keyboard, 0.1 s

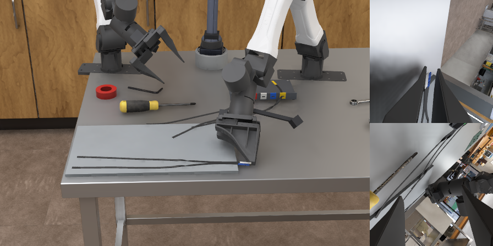R -43 673 1514, 70 47 -53, 69 -63 35, 75. L 147 745 1179, -18 55 -81, -13 -83 -54, 14. Camera 754, 0 48 88, 100 1 0

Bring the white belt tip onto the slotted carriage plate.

L> r1 s1
